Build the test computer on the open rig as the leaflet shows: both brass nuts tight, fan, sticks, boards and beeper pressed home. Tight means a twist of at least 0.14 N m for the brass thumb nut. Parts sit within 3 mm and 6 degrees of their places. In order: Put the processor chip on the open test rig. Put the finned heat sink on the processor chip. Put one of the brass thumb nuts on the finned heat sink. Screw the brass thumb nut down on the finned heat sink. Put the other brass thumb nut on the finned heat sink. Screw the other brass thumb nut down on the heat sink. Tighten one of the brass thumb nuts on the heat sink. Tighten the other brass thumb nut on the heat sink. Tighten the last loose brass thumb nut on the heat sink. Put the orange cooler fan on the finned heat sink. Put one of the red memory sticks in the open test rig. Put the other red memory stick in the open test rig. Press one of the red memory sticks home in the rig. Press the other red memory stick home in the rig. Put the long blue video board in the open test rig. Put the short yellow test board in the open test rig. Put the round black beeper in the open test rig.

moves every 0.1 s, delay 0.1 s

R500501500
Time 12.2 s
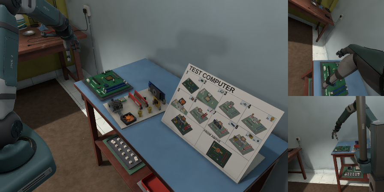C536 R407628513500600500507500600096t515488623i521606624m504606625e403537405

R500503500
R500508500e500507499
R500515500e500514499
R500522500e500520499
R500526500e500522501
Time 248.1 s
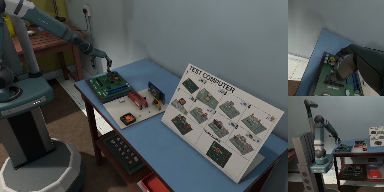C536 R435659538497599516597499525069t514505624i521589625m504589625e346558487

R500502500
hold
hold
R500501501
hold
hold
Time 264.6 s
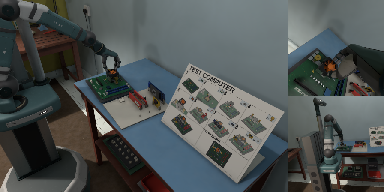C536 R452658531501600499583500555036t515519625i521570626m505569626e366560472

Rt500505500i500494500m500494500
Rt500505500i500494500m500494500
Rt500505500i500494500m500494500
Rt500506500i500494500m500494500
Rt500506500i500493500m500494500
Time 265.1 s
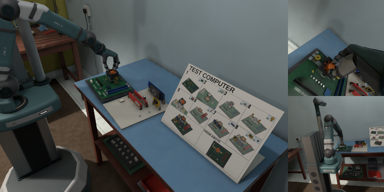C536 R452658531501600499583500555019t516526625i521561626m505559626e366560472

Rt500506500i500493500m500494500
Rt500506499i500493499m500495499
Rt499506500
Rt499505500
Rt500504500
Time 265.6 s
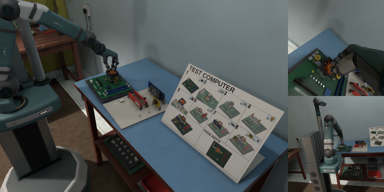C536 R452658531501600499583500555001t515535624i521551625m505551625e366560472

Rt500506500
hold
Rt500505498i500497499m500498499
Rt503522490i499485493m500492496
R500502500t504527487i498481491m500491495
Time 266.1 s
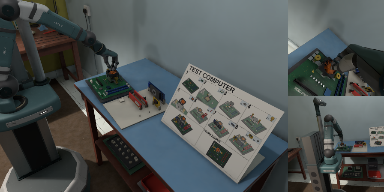C536 R452658531501600499583500555000t515540625i521551625m505551625e366560472

R499505500t502518493i497488495m500495498
R499508500500499500500t501507497i497495498m500499499
R499510500t501498500i499499500m500501501
R500511500i501499500m500501501
R500511500500500500500
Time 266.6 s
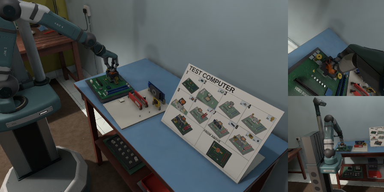C536 R452660531501600499583500556000t514543623i522550625m504549624e367560473

R499514499t502510496i499494497m500498499
R499518499t505530485i498482490m501491495
R499521499t509545469i496470480m502485490
R499525498t510546466i497469478m502485489
R498528496t511543468i497470479m502485490
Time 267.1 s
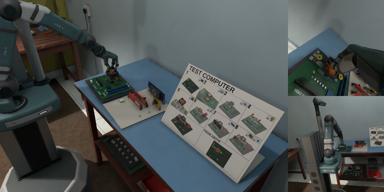C536 R452661532503600500583498555000t512546622i520546624m503547624e368560474

Ri497472480
R496528495
hold
hold
R496517495
R496507495
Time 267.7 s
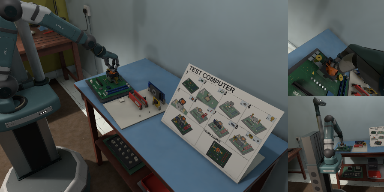C536 R453661532503600501583497555000t513548621i521544623m504547623e368561474

R497497496
R497489496
R500489499
hold
R501500500
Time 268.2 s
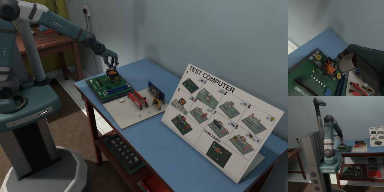C536 R452658531501600499583500556000t513548621i521545623m504549624e366560472

hold
Rt509535475i497476484m501486492
Rt507530480i498480488m501489494
Rt505524485i499485492m500491496 B503500500
Rt503517490i500489495m499494497 B511500500
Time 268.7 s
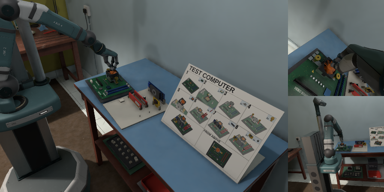C536 R452657531501600498583500556000t513548621i521545623m504549624e366560472

Rt502510494i502493498m500497499 B522500500
Rt503503497i505499500m501500500 B534500501
Rt502495500i506505502m500502502 B545500501
Rt500494501i501506502m500502502 B554500501
B560500501
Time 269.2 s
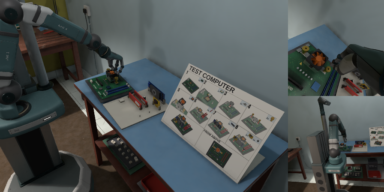C536 R464657516501600498583500556000t512544620i523546624m502551626e378560457

B564500501
Rt501507497i500497499m501497498 B566500501
Rt504527486i499484492m502489494 B566500502
Rt507541471i497473482m502483489 B564500502
Rt506534477i500477485m502486491 B559500501
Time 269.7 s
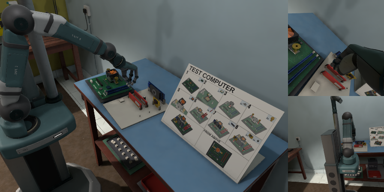C536 R482657491501600499583500556000t510546619i518544623m501551626e395560435

Rt507527482i504486491m502487492 B552500501
Rt504517489i502498499m497487493 B544500501
Rt503510495i504503502m494490495 B533500501
Rt502503499i505507504m495493497 B521500500
Rt503495503i506510505m502495498 B509500500
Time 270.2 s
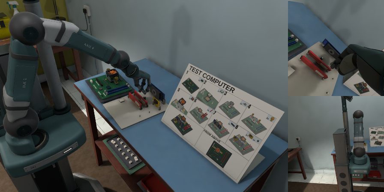C536 R497657473501600499583500556000t508550617i520538620m501555627e411560414

Rt502490504i503512505m502497499
Rt502492504i500508503
Ri498503502
R500501499t500504499i498495498m500496498
Rt504526487i497481490m501489494
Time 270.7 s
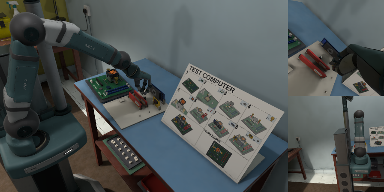C536 R497657472501600499583500556000t511541622i524551626m503552626e412560413

Rt507541473i495471482m501483490
Rt507535476i498476485m502485491
Rt506527483i501485491m502486492
Rt504519489i502497498m498487493
Rt502512493i501500500m498490495
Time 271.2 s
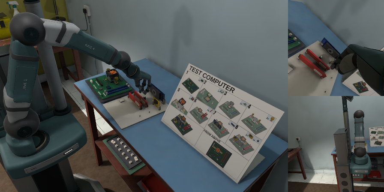C536 R497657472501600498583500556000t510550619i520535618m505554627e412560412

R499502501495494500500t502510495i503501501m500492496
R497504505484480501500t501499499i504510504m502499498
R495505507477468503500t500485503i504520506m501508500
R494506508475463504500t500479504i504522506m501512501
R493506507477462504500t499482504i502518503
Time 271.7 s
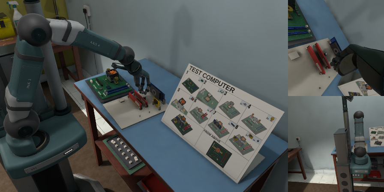C536 R496659473503597475560518578000t509542620i524551624m502558626e415561416

R493506506479461505500t501491502i501509501m501505500
R492506506480460506500t502497501i499504500
R492506505482460508500t503500501i498501500m501499499
R492506505484460509500t503501501i498500500
R493506504485459510500i498500500
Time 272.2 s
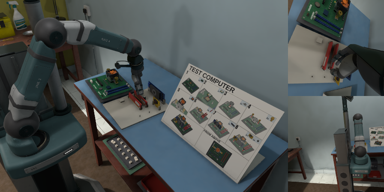C536 R493661475522584450493553585021t511529623i524564626m503565626e423567425

R493506503487459512500t502501501
R494505502489459513500
R494505502490459515500
R494505502492459516500t501500500i499500500
R494505502494460518500t501500500m501499500
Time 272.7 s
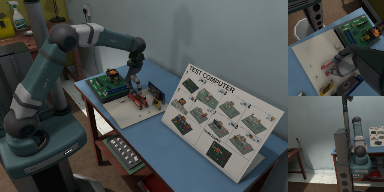C536 R490663477540581457429557541019t513530624i522564626m503565626e429575434

R495504501495461520500m501499499
R496504502497461522500t501500500
R496505502499462524500
R496505502501464526500
R497505502502465528500
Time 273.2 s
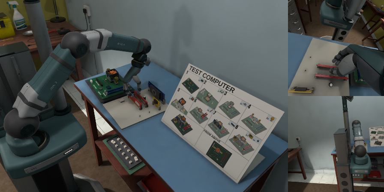C536 R487665479525595481407518469019t514530624i521564626m504564625e437587443

R498504503503473523500
R499503502502486512500
hold
R499501500
R499501500500500500500
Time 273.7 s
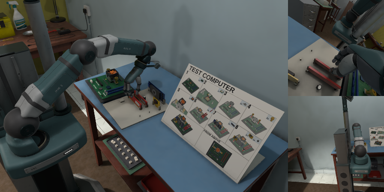C536 R486666480508599488415500447019t514530624i521564626m504564625e441594446

R500501500
hold
R501505500
R502512499
R503516499
R502514499
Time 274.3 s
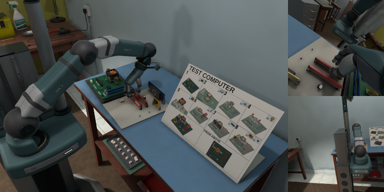C536 R487669480507599488415500447019t514530624i521564626m504564625e441595446

R501510500
R500508500
R500507500
hold
hold
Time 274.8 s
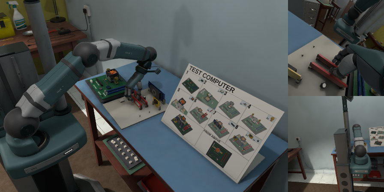C536 R487674480507599488415500447019t514530624i521564626m504564625e442597447

Rt501505500i500493500m500495500
hold
Rt500505500i500493499m500495500
Rt500505500i500492499m500495500
Rt500504500m500495500
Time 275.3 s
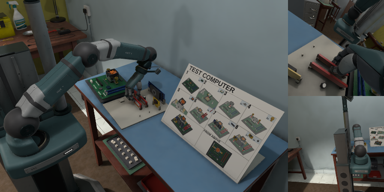C536 R487674480507599488415500447008t515535624i521557626m504558625e442597447

Rt500505500i500499500m500495500
Rt500502499i500497499m500499499
Rt501506498i499494498m500499499
Rt501510497i499491497m500497498
Rt501510496m500496498
hold
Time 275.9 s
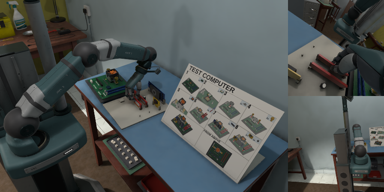C536 R487674479507599488415500447003t515537624i521555626m504556626e442597447

hold
hold
hold
R500495500
R500489500
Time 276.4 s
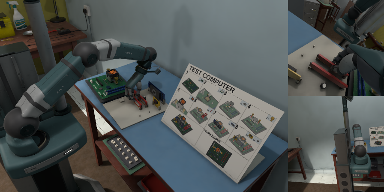C536 R487674479507599488415500447003t515538624i521555626m504556625e442597447

R500482500
R500479500
R500485500
hold
hold
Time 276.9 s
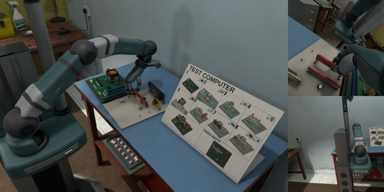C536 R487665480507599488415500447002t515537624i521554626m504555625e441594445

R499501500
R500499498500502498500
R502495491498514489500
R504490483496527479500
R504487480496535476500
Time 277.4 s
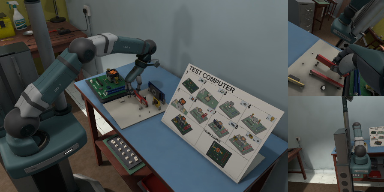C536 R488664477516597484409509459002t515537624i521554626m504555625e440591444

R505489480496537476500
R506493481498538478500
R507495480499539479500
R508497480500540481500
R508499481501540482500
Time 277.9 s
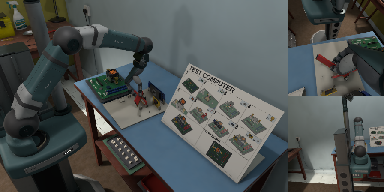C536 R492658466535585460414546523002t515537624i521554626m504555625e433577432

R508500481503541484500
R509500481504541485500
R509501481505541486500
R509501481507542487500
R509500480508542487500
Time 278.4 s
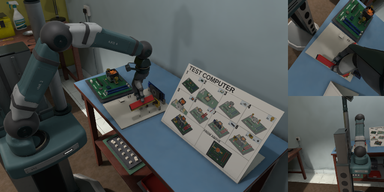C536 R496658455520580443469561573002t515537624i521554626m504555625e428569422

R509500479509541488500t500509498i499491497
R509500479510541489500
R509500479512541490500
R509501479513541490500
R508503478515541490500
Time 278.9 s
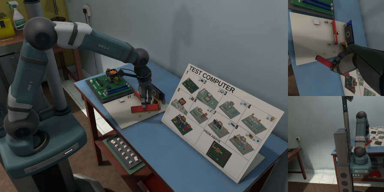C536 R500658444496588453542544579003t514537624i521554626m504556625e421563412

R508507477516540491500
R508511476517539491500
R508518476518539491500
R506523476520538491500
R506527476521536491500
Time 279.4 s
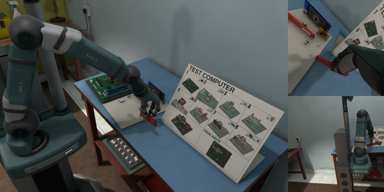C536 R504664434489599490592514536003t514537624i521554626m504556625e414559405

R505528477520532491500
R503523484513521494500
R501515492506509497500t502510497m500497499
R500508497
hold
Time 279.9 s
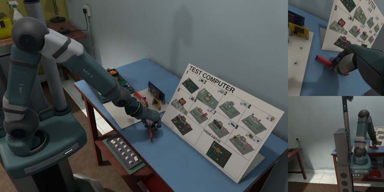C536 R506675428501599517600499499003t514537624i521554626m504556625e417560403

hold
hold
R500501499506508500500t502509497i500493497
R500501498512515500500t502507498i500495498m500498499
R499501497514518499500t501505498
R498502497514517498500i499496498m500499499
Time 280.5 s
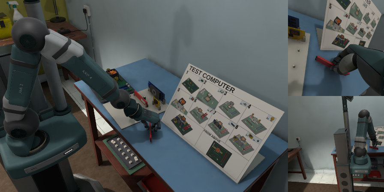C536 R506675427503597525599499488003t515537624i521554626m504556626e417560403

R498502498514515496500t501504499
R498503498513514495500t501504499i500498499
R498503498513513495500
R497502498513512495500t501504499
R497502498513511494500m500499500
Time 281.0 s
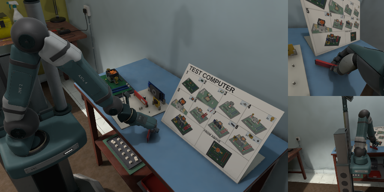C536 R506675427519587545592500461004t514536624i521553625m504556625e418560402

R497503498513510493500
R498503499513509493500
R498503499512508493500t502503499
hold
hold
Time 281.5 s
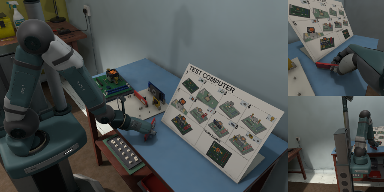C536 R505675427538571559584500445004t514536624i521553625m504557626e421562403

hold
R500501500501500500500t501505499
R500499500t501509498i499495499m500497499
R500490500t502512497i499494498
R500480500i499493497m500496498
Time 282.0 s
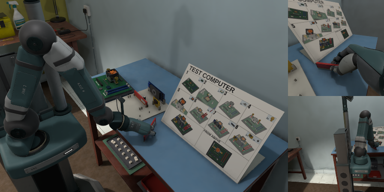C536 R505675427540569560583500444004t515536624i521554626m504556625e422562403

R499468500i499492497
R500460500500500500500t501511497
R500456500
R500459500
R500475500
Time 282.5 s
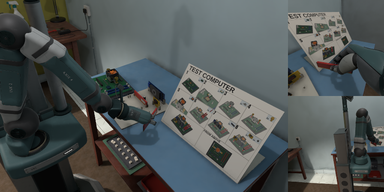C536 R505657427540569560583500444003t515537625i521554626m504556625e404556400

R500492500
hold
hold
hold
B497500500
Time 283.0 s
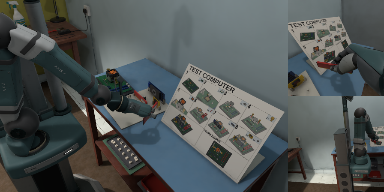C536 R505651427540569560583500444003t515537625i521554626m504556625e397555399

B492500500
B486500500
B480500500
B475500500
B469500499
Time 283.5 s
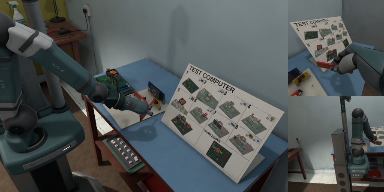C536 R501651432540569560583500444003t515537625i521554626m504556625e394555403

B464500499
B459500499
B454500500
B450500500
B446500499
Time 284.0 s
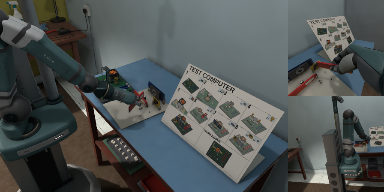C536 R488651449540569560583500444003t515537625i521554626m504556625e382555419

B441500499
B438500499
B435500499
B432500499
Rt500511496m501497499 B429500499
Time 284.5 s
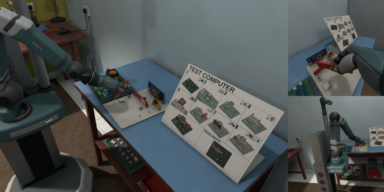C536 R468651474540569560583500444003t515537625i521554626m504556625e363555444

B427500499
B426500499
B425500499
B425500499
B424500499
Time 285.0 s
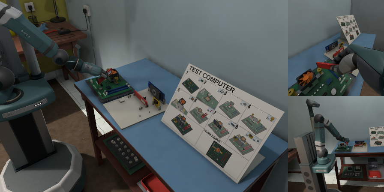C536 R445651505540569560583500444003t514537624i521554626m504556625e339555474

B425500500
B425500500
B426500499
B428500499
B430500499
